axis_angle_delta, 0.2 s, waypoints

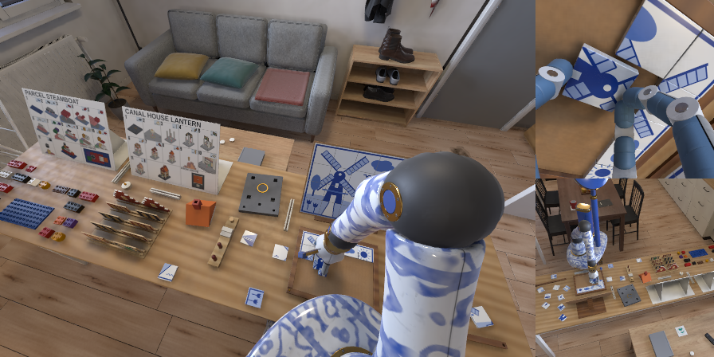R 289 230 37, 9 5 -99, 87 49 11, 32, tips 0 -57 148, 6 4 146, -7 3 146. Base. Head 45 54. Camera -8 204 789, 42 42 -81, 71 -71 0

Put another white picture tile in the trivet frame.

position: 0.0 0.3 -0.3; rotation: 0.81 -0.19 0.56 0.1; gripper: 1.7; thumb: 0.0 0.3 0.1; index: -0.4 -0.3 -0.3; middle: 0.5 -0.2 -0.2
base: 0.0 0.0 0.0
